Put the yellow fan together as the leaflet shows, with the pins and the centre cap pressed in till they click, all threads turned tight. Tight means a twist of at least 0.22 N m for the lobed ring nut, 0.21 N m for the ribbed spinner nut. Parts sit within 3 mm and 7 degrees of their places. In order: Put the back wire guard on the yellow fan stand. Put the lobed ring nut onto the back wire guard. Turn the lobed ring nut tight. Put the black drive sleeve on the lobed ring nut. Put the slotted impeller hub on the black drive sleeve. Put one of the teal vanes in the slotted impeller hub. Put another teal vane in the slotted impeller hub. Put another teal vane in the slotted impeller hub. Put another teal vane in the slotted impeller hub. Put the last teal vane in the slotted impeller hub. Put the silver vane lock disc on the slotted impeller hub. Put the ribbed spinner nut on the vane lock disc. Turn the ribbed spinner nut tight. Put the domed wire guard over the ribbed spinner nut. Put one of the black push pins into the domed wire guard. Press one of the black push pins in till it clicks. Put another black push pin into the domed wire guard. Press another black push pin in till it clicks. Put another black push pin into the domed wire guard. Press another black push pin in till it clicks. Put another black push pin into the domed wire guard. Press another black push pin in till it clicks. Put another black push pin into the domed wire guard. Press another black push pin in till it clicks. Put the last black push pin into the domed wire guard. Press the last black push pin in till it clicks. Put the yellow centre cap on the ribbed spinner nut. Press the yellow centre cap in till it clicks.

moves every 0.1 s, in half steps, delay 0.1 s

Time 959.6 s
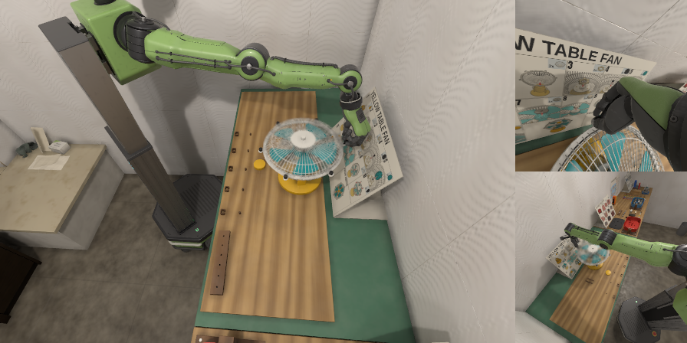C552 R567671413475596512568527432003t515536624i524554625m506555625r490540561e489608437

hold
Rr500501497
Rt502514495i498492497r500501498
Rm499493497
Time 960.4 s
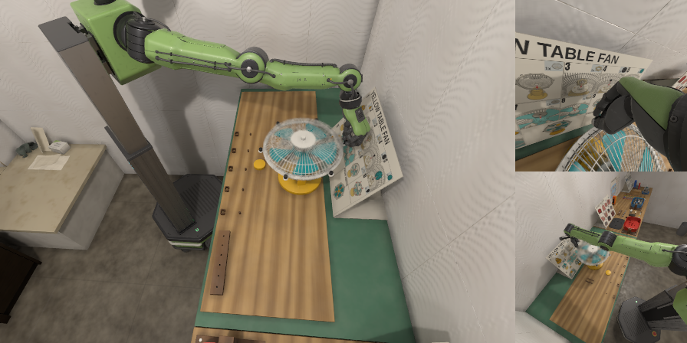C552 R567671413477597512564524427003t514537624i524554625m506555625r490542556e489611437

R494502500490522493500t503515495i498491497m500492496
R494502500492518492500
R496504502492516492500
R496504502492516490500
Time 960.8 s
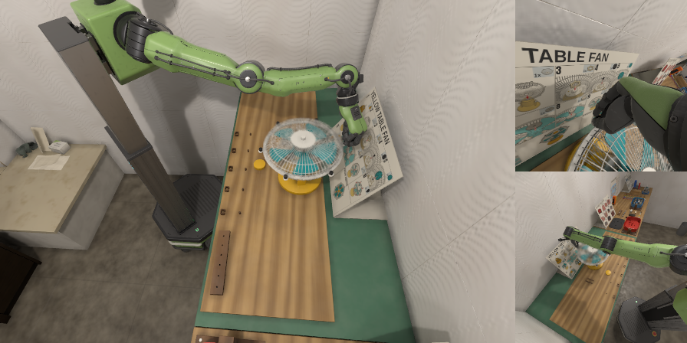C552 R566671413485599508551514415002t515537624i524554626m506555625r490543556e487619435

R494504502494514492500
R496506502496510494500
R496508502496506494500
R496506502496506494500
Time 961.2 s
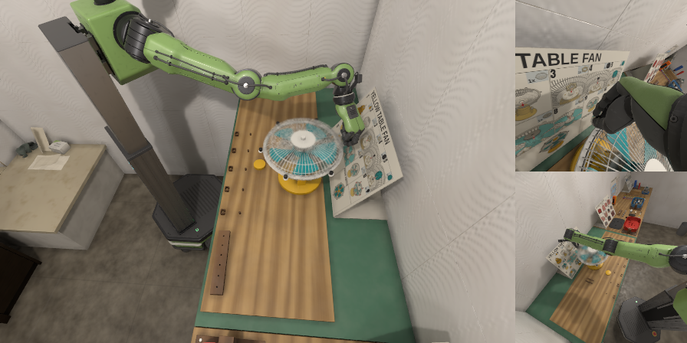C552 R566671413492600504544507410002t515537624i524554626m506555625r490543556e484625434

hold
R498508500
hold
hold
